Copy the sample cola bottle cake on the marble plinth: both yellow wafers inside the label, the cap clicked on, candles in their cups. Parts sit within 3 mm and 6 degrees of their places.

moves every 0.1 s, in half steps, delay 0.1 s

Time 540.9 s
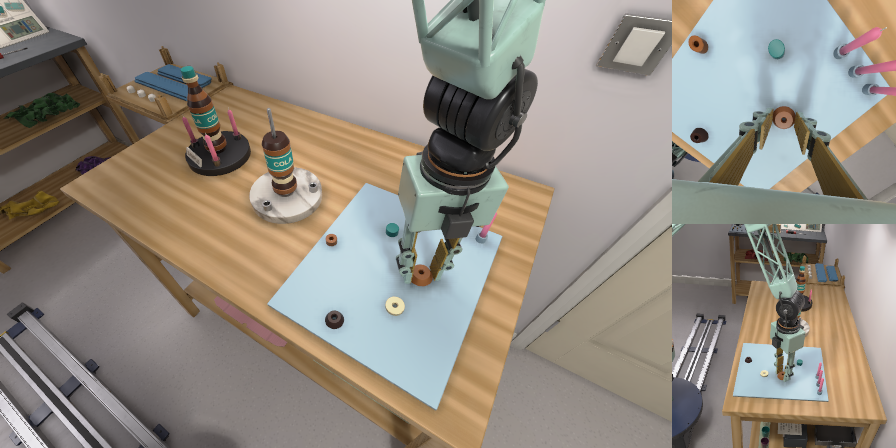C550 R533633329500600500600500509044e486447292

R498460502
R485442511
R472442523500500500500
R454442539
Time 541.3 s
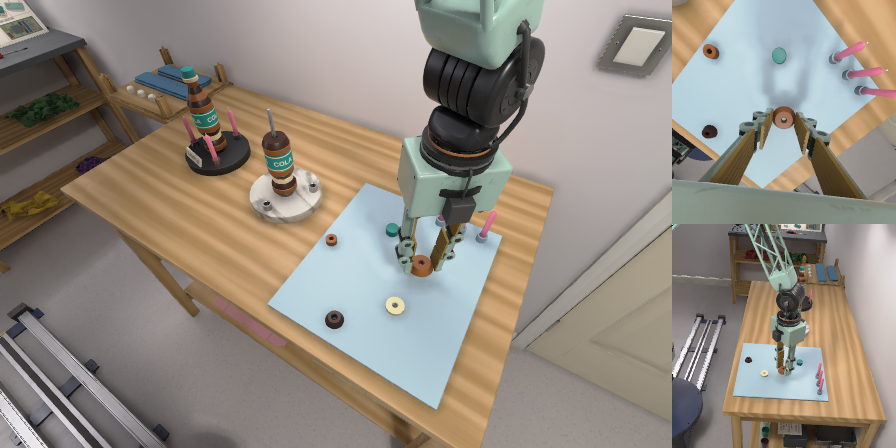C550 R530623331500600500600500509044e479440289

R442444549
R434444557
R432442559
R430442558
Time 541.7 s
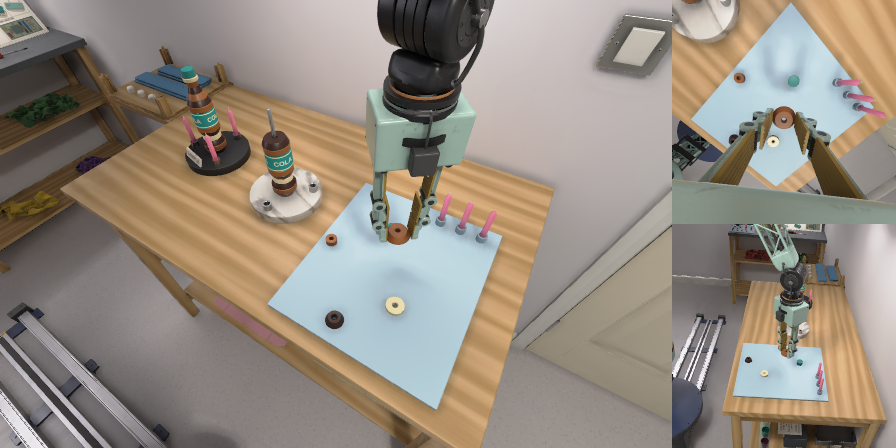C550 R517611342501600500600499509044e465432292

R432442559
R432442559
R434442559
R432444559
